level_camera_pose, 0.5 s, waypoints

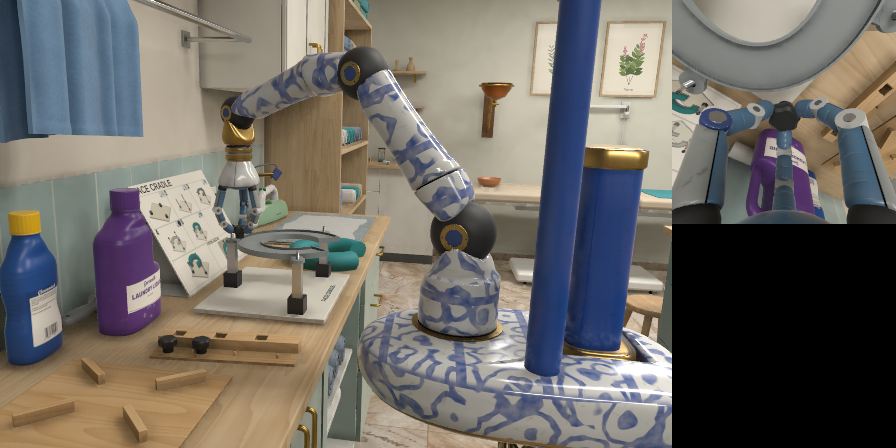R -211 258 1220, 0 100 0, -4 0 -100, 27, tips 0 -20 146, 19 11 146, -19 11 146. Base. Camera 452, 0 20 98, 100 -2 0
R447565555500600500496500400027t500500500i500500500m500500500 B500500500

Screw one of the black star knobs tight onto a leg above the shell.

R439565581500600500534500406012t500516493i481489490m520487489
